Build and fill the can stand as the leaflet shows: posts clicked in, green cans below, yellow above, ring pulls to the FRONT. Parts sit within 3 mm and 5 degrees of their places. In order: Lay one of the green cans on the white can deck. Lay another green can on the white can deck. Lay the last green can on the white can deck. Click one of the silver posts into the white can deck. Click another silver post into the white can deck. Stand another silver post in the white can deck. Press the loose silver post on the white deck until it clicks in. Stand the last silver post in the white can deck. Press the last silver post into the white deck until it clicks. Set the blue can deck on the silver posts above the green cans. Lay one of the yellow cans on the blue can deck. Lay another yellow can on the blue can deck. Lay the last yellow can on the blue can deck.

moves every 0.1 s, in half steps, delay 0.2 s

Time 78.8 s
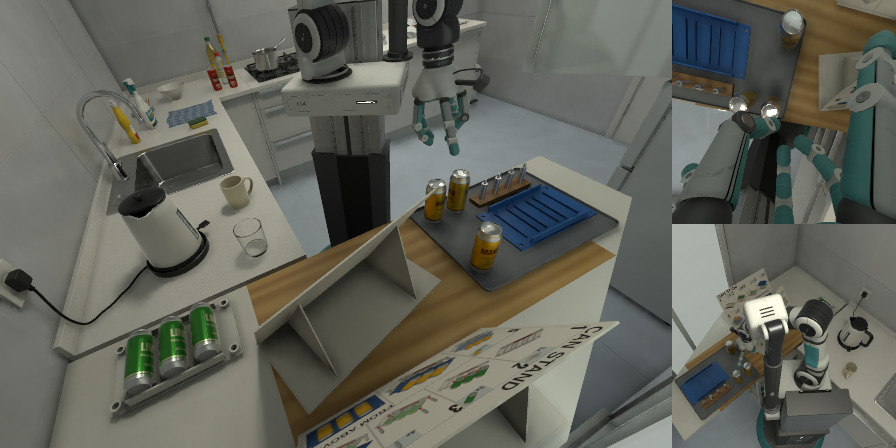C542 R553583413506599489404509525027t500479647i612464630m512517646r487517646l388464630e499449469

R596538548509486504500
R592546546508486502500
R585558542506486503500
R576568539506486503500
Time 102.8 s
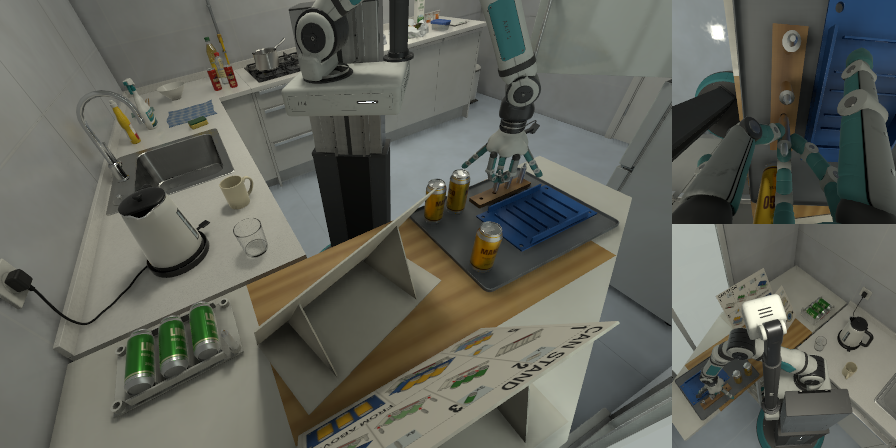C542 R602632437501600500457500410009t500488645i600468640m507511646r493511646l403469642e550481457

R464400486500502500500
R447404478500504500500
R433414472501506502500
R419428469501508502500
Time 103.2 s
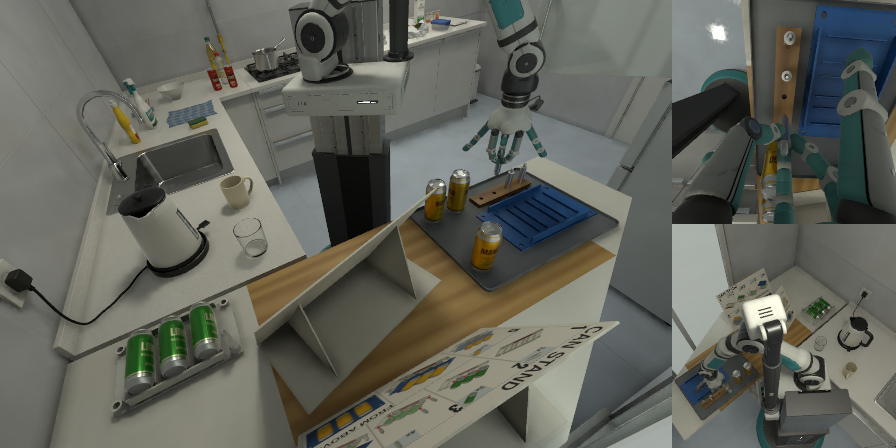C542 R597613435501600500456500410009t500488645i600468640m507511646r493511646l405469643e536467459

R411440464499508503500
R403454462499508503500
R399464460500508500500
R397472459500508500500
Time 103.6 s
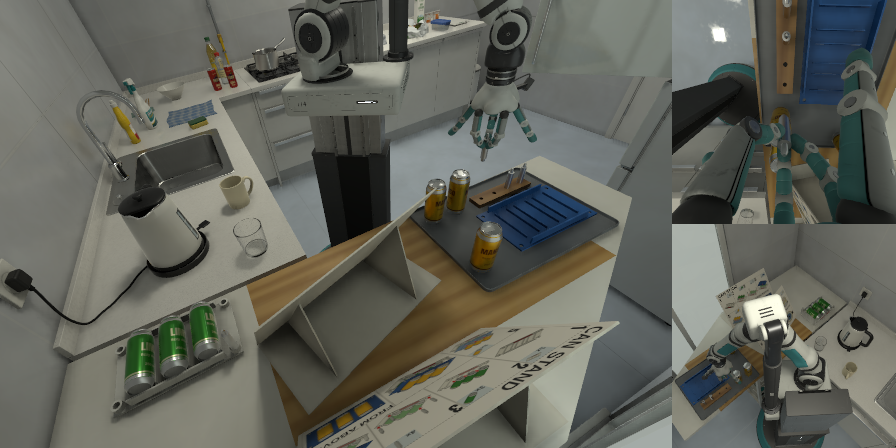C542 R580598428501600500451500413009t500488645i600468640m507511646r493511646l405469643e519457461

R394478458499508503500
R394486458499508503500
R394492458498508501500
R393496456498508501500
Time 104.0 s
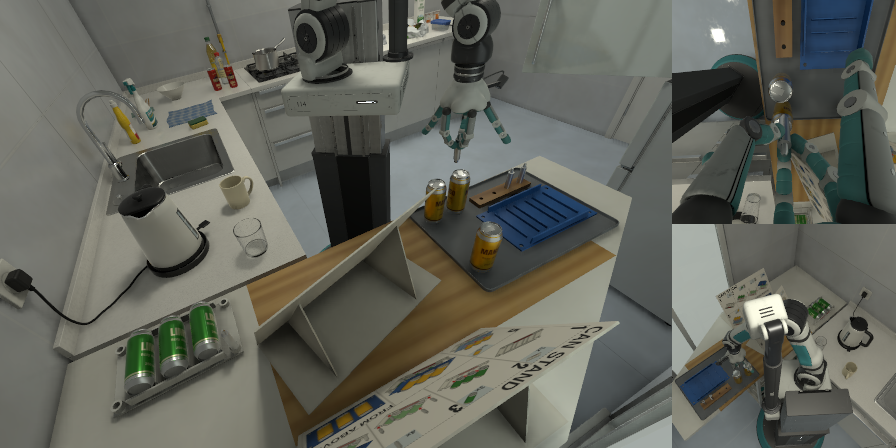C542 R555593418501600500445500416009t500488645i600468640m507511646r493511646l405469643e506452462

R393500456501508502500
R393504456501508502500
R393506456499508503500
R394510458498508501500
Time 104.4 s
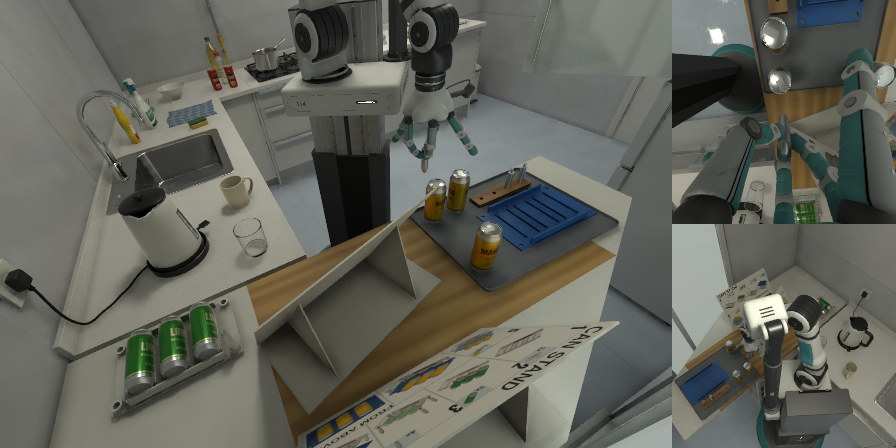C542 R536592409501600500441501419009t500488645i600468640m507511646r493511646l405469643e497450462

R394512458498508501500
R394514458499508503500
R393516456499508503500
R393518456499508503500
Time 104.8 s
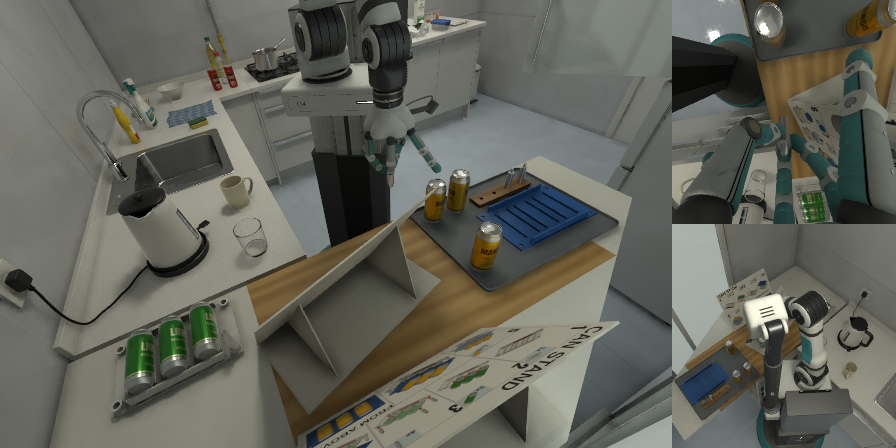C542 R513595400501600500436501423009t500488645i600468640m507511646r493511646l405469643e492451457

R395518455498508501500
R396522457498506501500
R394524458499506503500
R394524458499508503500
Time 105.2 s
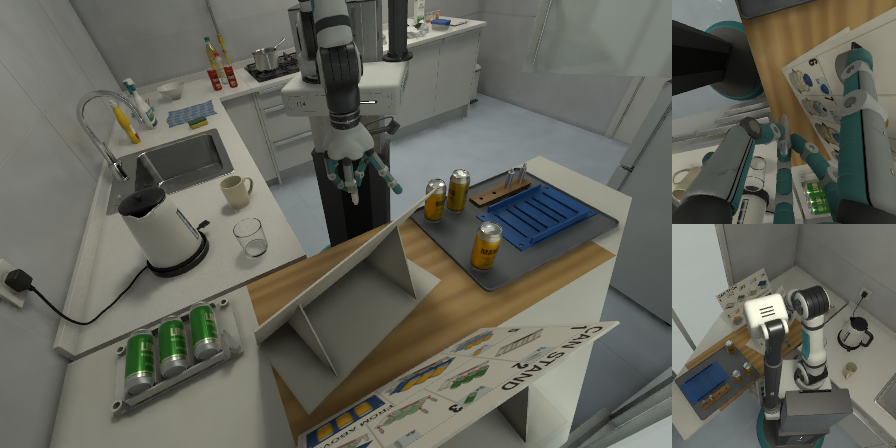C542 R491599391501600500432501427009t500488645i600468640m507511646r493511646l405469643e485454449

R396526457499508503500
R397528459498508501500
R397528459498508501500
R397530459499508503500
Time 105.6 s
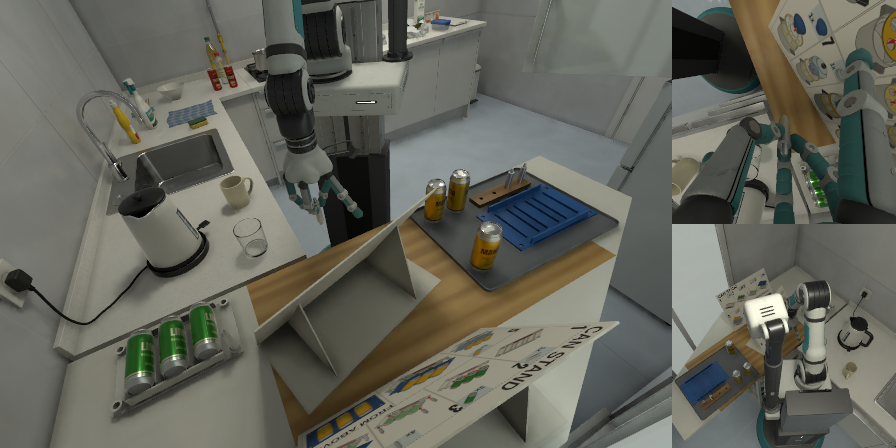C542 R469604382500600500428501431009t500488645i600468640m507511646r493511646l405469643e476459438

R397532459499508503500
R397532459500508500500t500530475r518474476
R398534461500508500500
R399536462498508501500
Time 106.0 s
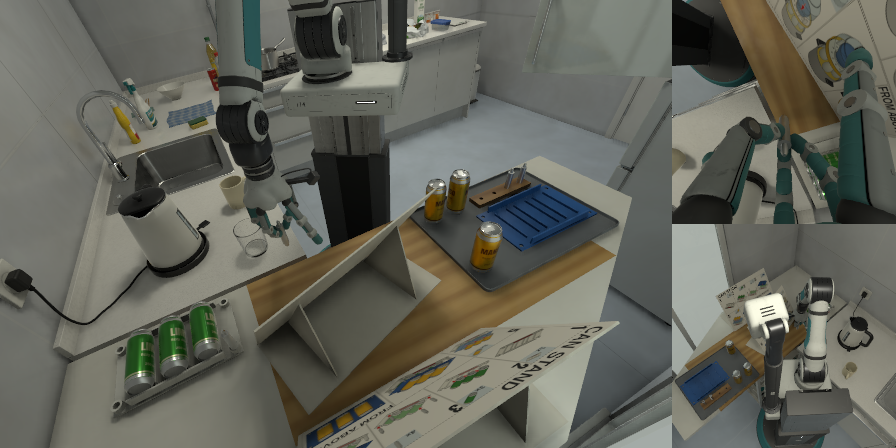C542 R445611371501600500423501436009t500488645i600468640m507510646r493511646l405469643e465467429

R400538461499508503500
R402538460499508503500
R406540463498508501500
R417540470498506501500
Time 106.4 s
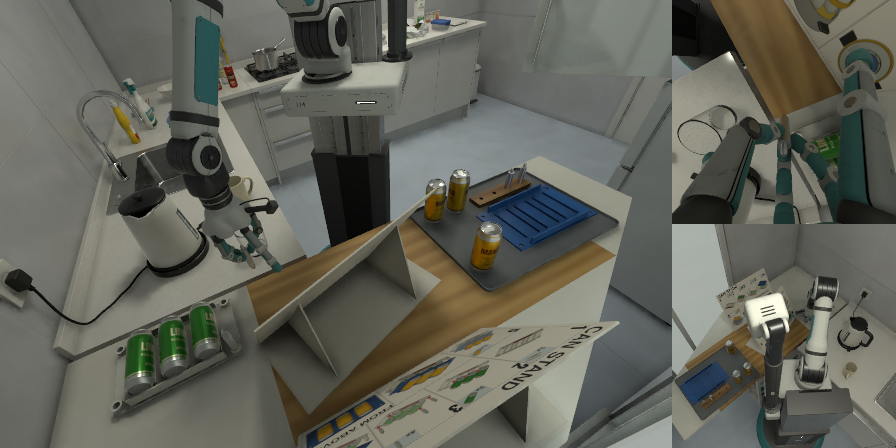C542 R426619363500600501420501440009t500488645i600468640m507510646r493511646l405469643e453479421

R435536476498504501500
R458528483
R477518493
R492508498
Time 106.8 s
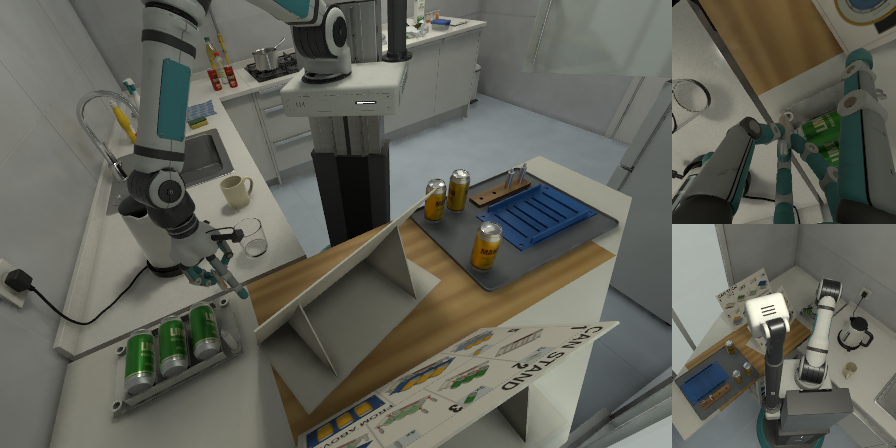C542 R410627357501600500418500443009t500488645i600468640m507510646r493511646l405469643e445491416

hold
R501498502
hold
hold
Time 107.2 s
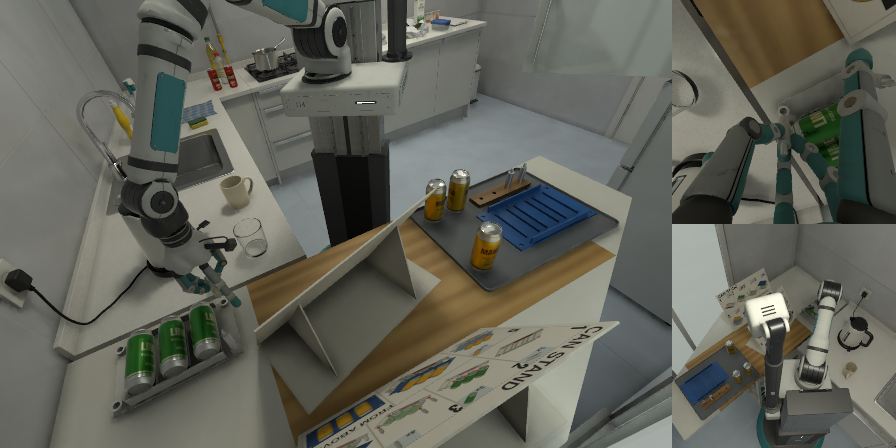C542 R408629356500600500418500443009t500488645i600468640m507510646r493511646l405469643e444492416

hold
hold
R502498503
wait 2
R501498502
hold
R501500502
R501512502
R498526501
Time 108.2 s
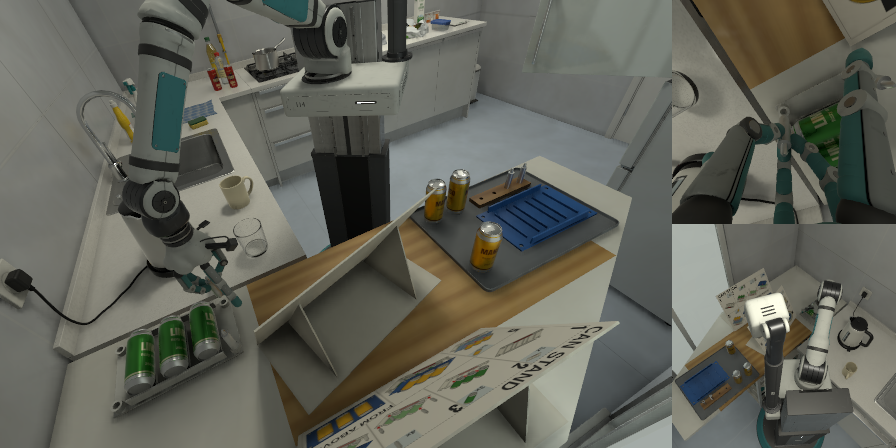C542 R408629356500600500418500443009t500488645i600468640m507510646r493511646l405469643e444492416

R498530501
R498524501
R500516500
R501514502
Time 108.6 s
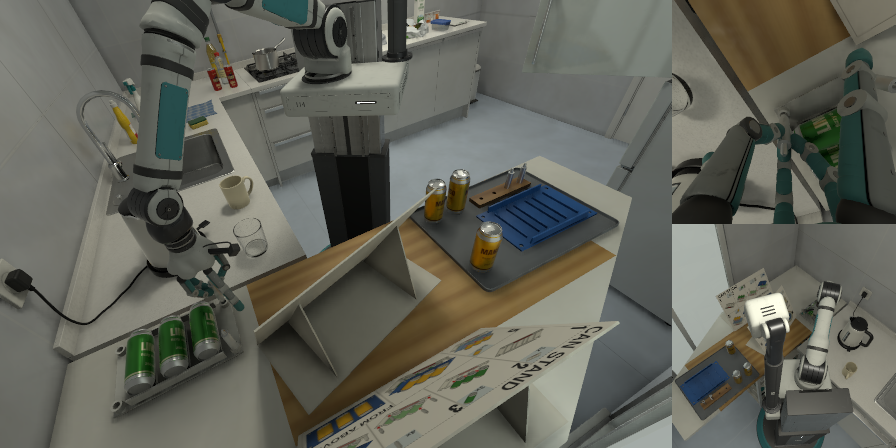C542 R408635356500600500418500443009t500488645i600468640m507510646r493511646l405469643e443496414

hold
hold
R501498502
hold
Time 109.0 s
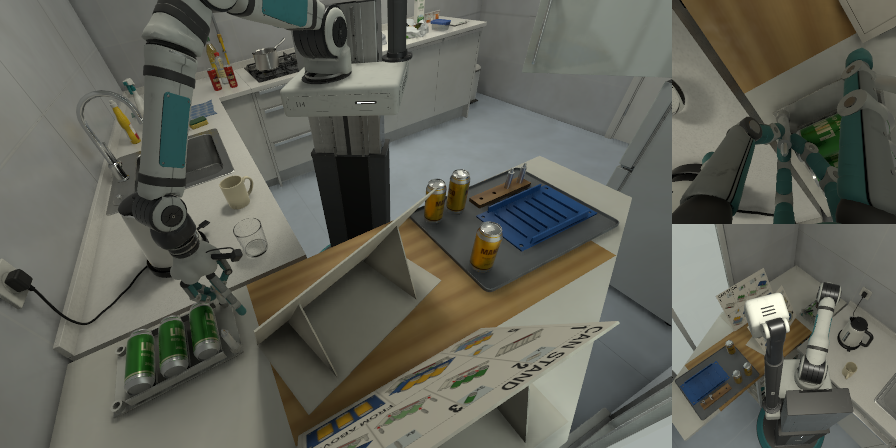C542 R408637356500600500418500443009t500488645i600468640m507510646r493510646l405469643e443497413

R501500502
R501506502
R501512502
R501516502
R499522503
R500524504
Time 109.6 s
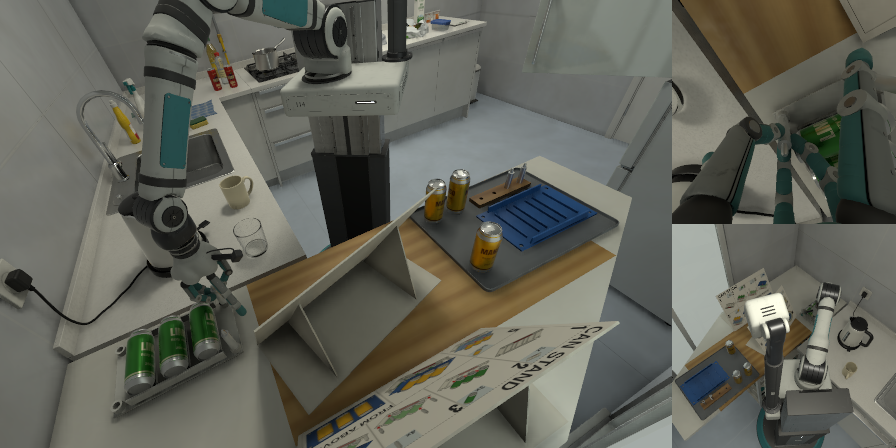C542 R408638356500600499418500443009t500488645i600468640m507510645r493510646l405469643e442498413

R502526503
R501526502t500531474r518476477
R501524502
R501516502
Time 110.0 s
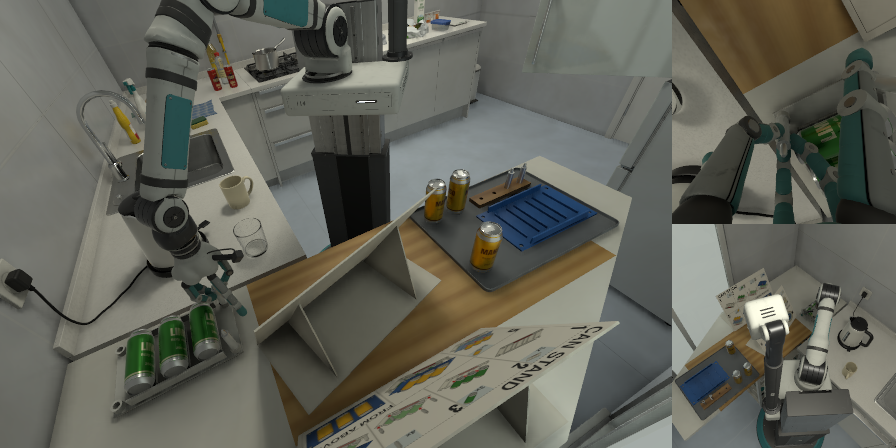C542 R408638356500600499418499443008t500487645i600468640m507510645r492510645l405469643e442499413

R501506502
R501496502
R501490502
R501488502
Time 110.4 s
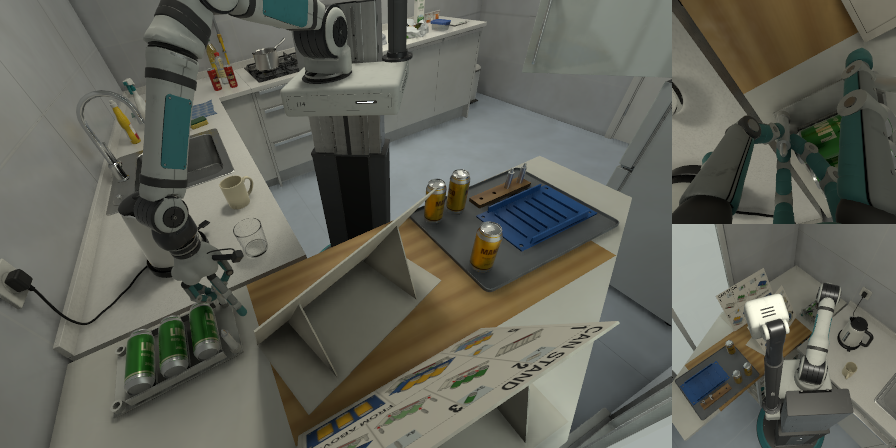C542 R408638356500600500418500443008t500487645i600468640m507510645r492510645l405469643e443498413

R501486502
hold
hold
hold
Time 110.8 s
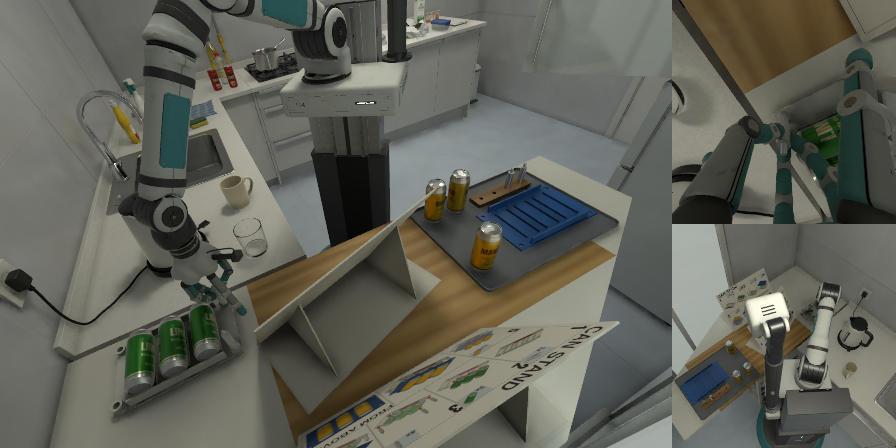C542 R408637356500600500418500443009t500487645i600468640m507510645r493510645l405469643e443497413

hold
R499496503
R501498502t500525482m486481484r514481484l496499497
Rt500509495m495493495r505493495l499500499
R500494500t500500499m500501500r500501500l499500500
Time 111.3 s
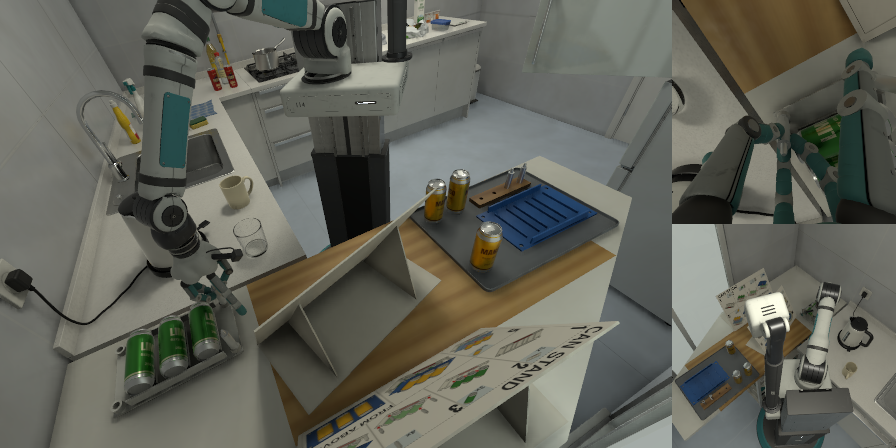C542 R408638356500600500418500443009t500487645i600468640m507510645r492510645l406470644e443497413

Rt500500499
Rt500500499m500501500r500501500
Rm501501499
Rt500498500i502499498m503503500r498503500l496499498
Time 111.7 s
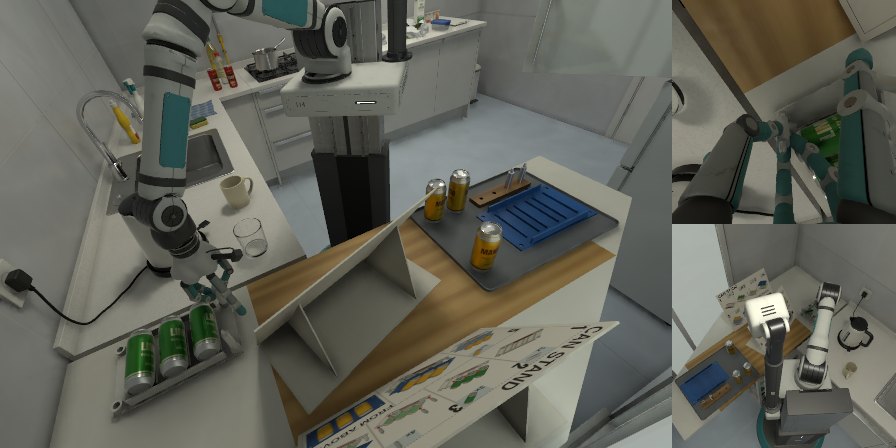C542 R408637356500600500418500443014t500484646i600468640m508512646r491512646l405470643e443497413

Rt500493500i506498496m505506501r495507500l492497495
Rt500488500i505498496m506508501r494508500l488496491
Rt500491501i511496491m505507501l492497494
Rt500496501r497504501l493498495
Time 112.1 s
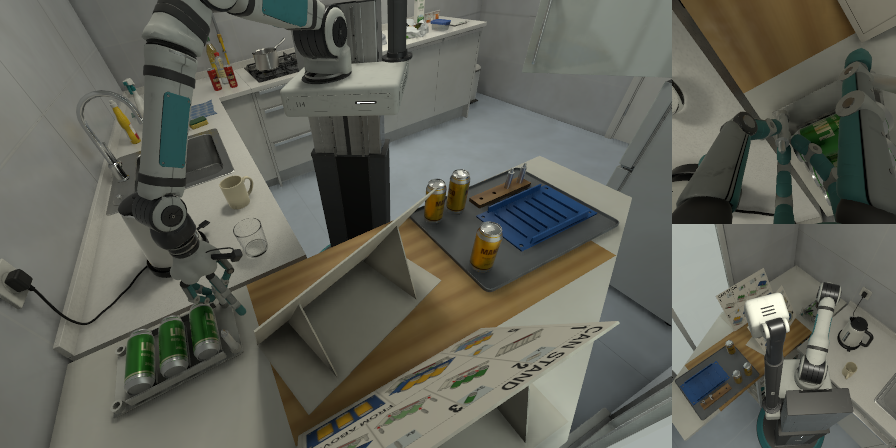C542 R408637355500600500418500443029t500476646i602467638m513517646r487518646l397467638e443497413

Ri507498494l494498494
Ri504499496
Ri503499497l494498494
Rl494498495
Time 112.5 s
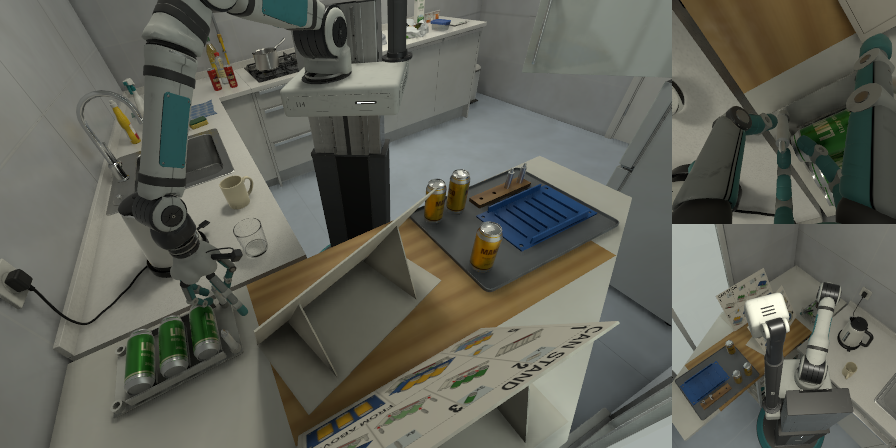C542 R408637356500600500418500443035t500474646i610464632m515521646r485520647l393465634e443497413

hold
Rl496499496
R499494503l498499498
R499474503
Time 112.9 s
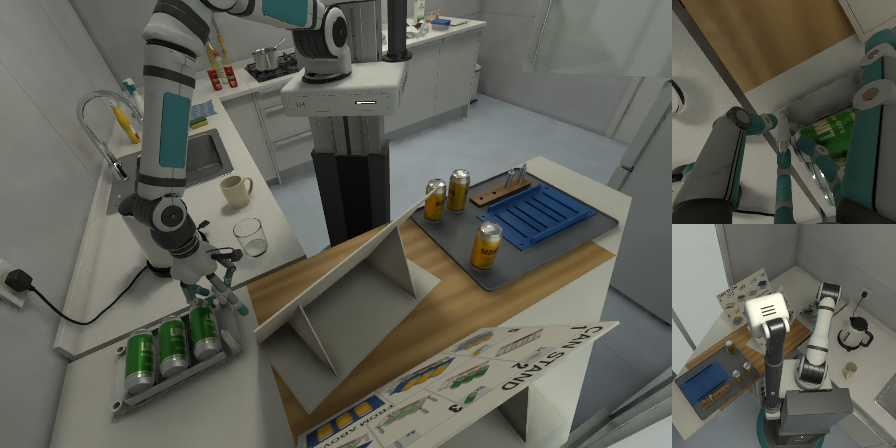C542 R408637356500600500418500443035t500474647i612463630m515521646r485520647l388464630e443497413

R502448503t500499500m501502500r499502500
R512430509t500495500m503505500r497505500
R525424518t500492500m505507500r495507500
R548432534502494496500
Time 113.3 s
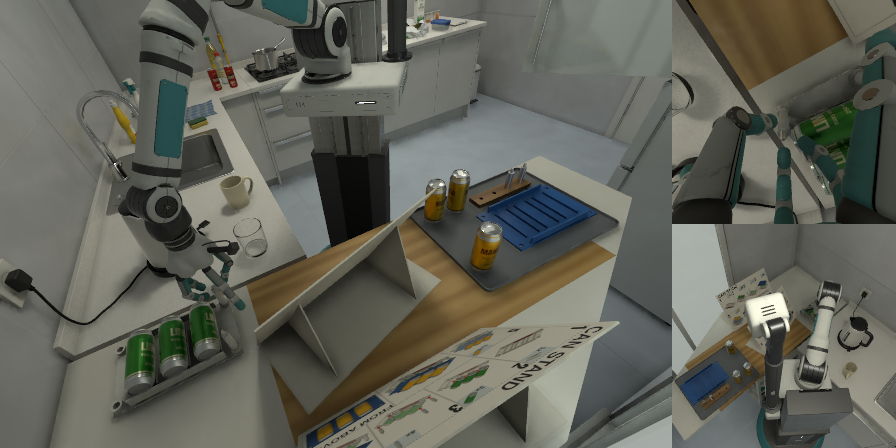C542 R409628356500600499418500443038t500472647i612463630m516522646r484522647l387463629e445491416

R572442551505490492500
R586456559506486490500t500499500m501501500
R591464560506486490500
R592472562506486490500
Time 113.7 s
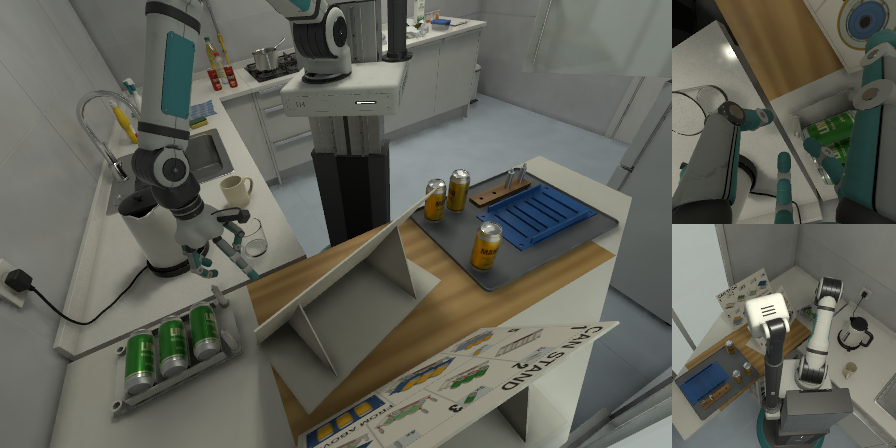C542 R422616366504600502422504438052t500466647i612463630m520528647r480528647l387463629e452477424

R595476562507486489500
R595480562507488489500
R596482560507490489500
R597484559507490489500
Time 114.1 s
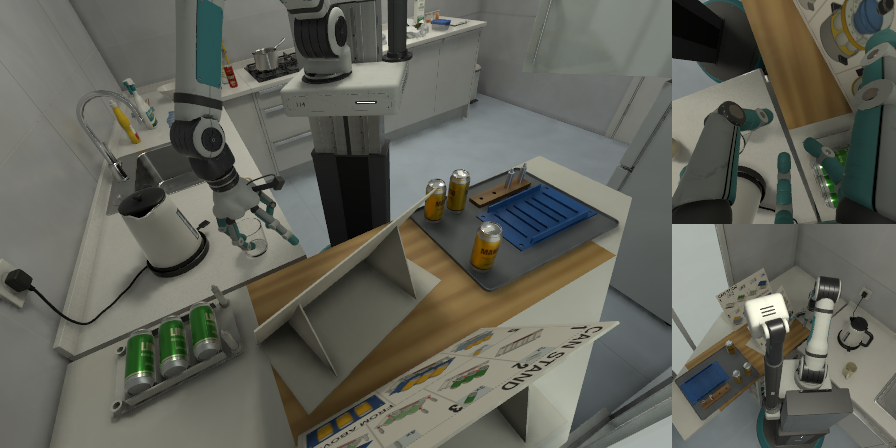C542 R443611379510599507429512431052t500466647i612463630m520528647r480528647l387463629e461467431

R599486558507490489500
R598488556507492491500
R597490554507494491500
R599490553508496490500
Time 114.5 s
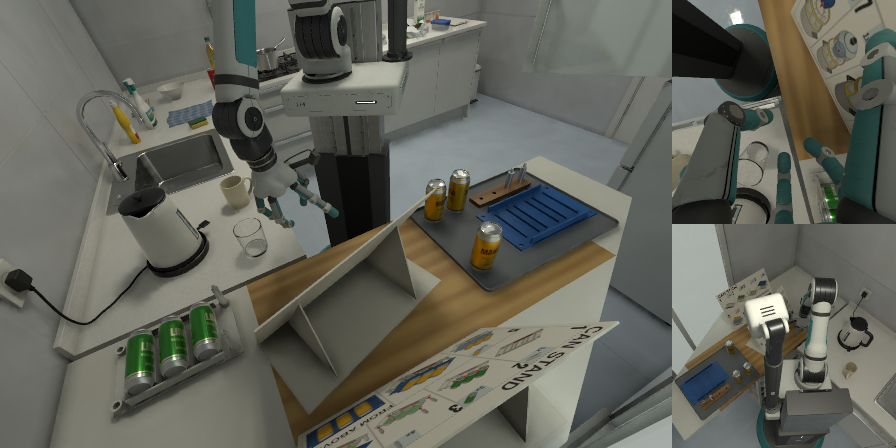C542 R464608391516598512435520427052t500466647i612463630m520528647r480528647l387463629e470461436

R601492552508498490500
R602494551508500490500
R601494549508502490500
R602494547508502490500
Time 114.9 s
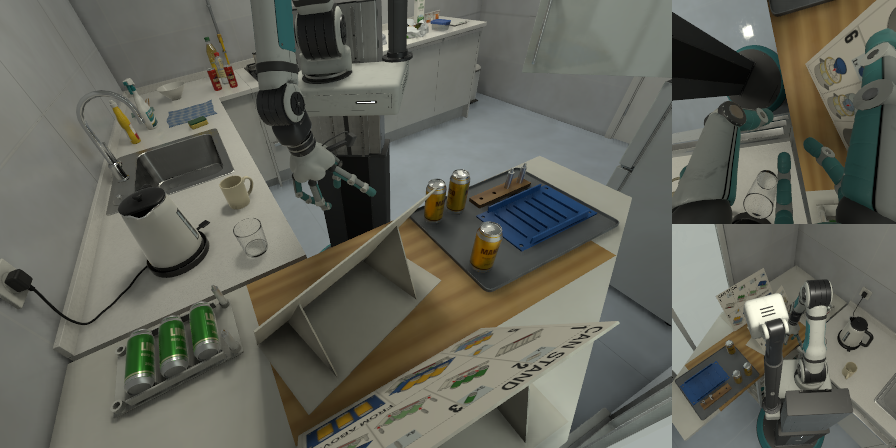C542 R486606402521596518437528427052t500466647i612463630m520528647r480528647l387463629e479458440

R604496546508504490500
R604498543508506490500
R605498540508508490500
R605498540508510490500
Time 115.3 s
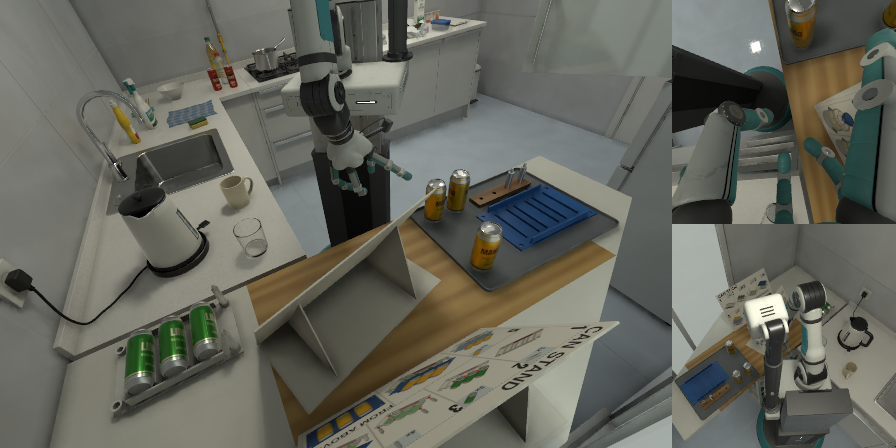C542 R508606412527593523437535431052t500466647i612463630m520528647r480528647l387463629e487456443

R606498537507514489500
R606500537507516489500
R606502535507516491500
R607504532507518491500
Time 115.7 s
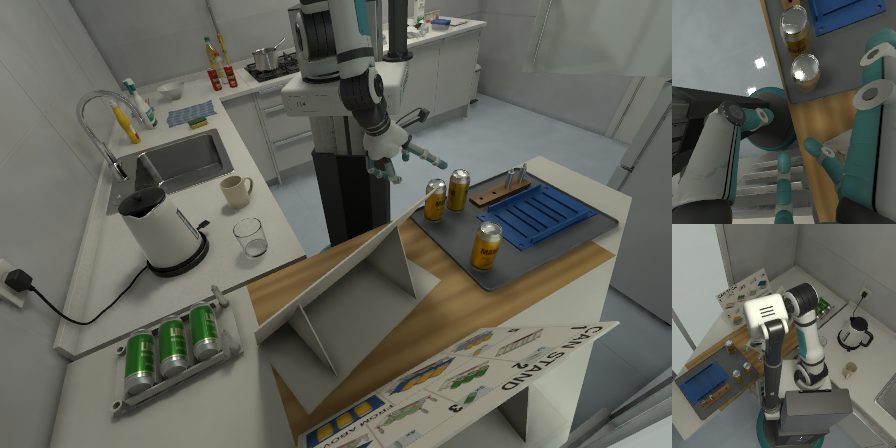C542 R531606420535590526434543439052t500466647i612463630m520528647r480528647l387463629e496456444

R609504531507520489500
R610504528507522489500
R609506526507524489500
R610508525507524489500
